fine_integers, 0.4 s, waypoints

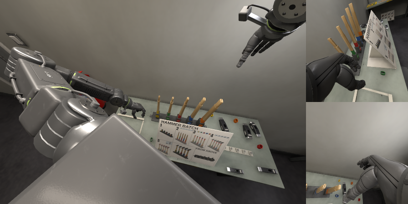R 569 7 627, 0 0 -100, 100 0 0, 81, tips 13 -10 103, 18 89 104, 3 90 105, -11 90 102, -24 88 86. L 284 302 244, -22 -21 -95, -89 44 11, 32, tips 13 -17 104, 20 -62 105, 5 -62 106, -8 -34 55, -18 -33 50. Base. Head 39 55. Camera 109 47 835, 44 36 -82, 63 -78 0
56905,678,62667,22211,22209,-36,8060,1252,-1035,10329,1775,8898,10427,330,8962,10528,-1055,8990,10218,-2367,8784,8576,28415,30159,24373,15222,-23950,843,3217,1254,-1712,10437,2009,-6165,10548,501,-6214,10577,-821,-3375,5546,-1757,-3289,5030,0,0,0,6760,9649

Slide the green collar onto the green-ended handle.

56927,683,62653,22215,22214,-41,8060,1252,-1034,10329,1776,8898,10428,330,8961,10529,-1056,8989,10218,-2367,8783,8577,28338,20794,9774,8332,-26824,753,3269,1261,-1732,10423,2005,-6159,10523,500,-6210,10581,-823,-3376,5542,-1733,-3290,5048,4,-2,-1,6760,9649
